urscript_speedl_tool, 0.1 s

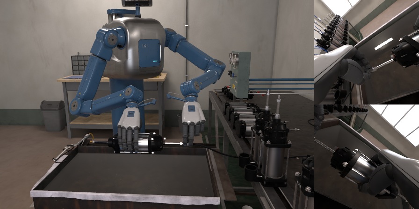R -119 508 1206, 2 100 -2, -9 -2 -100, 62, tips 25 22 177, 31 105 178, 6 106 178, -17 108 173, -39 122 155. L 141 477 1177, -1 100 3, 2 -3 100, 10, tips 20 -51 176, 34 -83 178, 9 -82 178, -14 -61 79, -31 -59 72. Camera 749, -1 24 97, 100 2 0

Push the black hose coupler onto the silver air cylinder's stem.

speedl(in_tool([-0.087, 0.136, 0.121, 0.00, 0.00, 0.00]), a=5) # right
rq_move(167) # right
set_thumb([0.000, 0.000, 0.000]) # right
set_index([0.000, 0.000, 0.000]) # right
set_middle([0.000, 0.000, 0.000]) # right
set_ring([0.000, 0.000, 0.000]) # right
set_little([0.000, 0.000, 0.000]) # right
speedl(in_tool([0.095, -0.122, 0.115, -0.04, -0.06, -0.05]), a=5) # left
rq_move(255) # left
set_thumb([-0.009, 0.010, -0.001]) # left
set_index([0.000, 0.000, 0.000]) # left
set_middle([0.001, 0.011, -0.007]) # left
set_ring([0.000, 0.000, 0.000]) # left
set_little([0.000, 0.000, 0.000]) # left
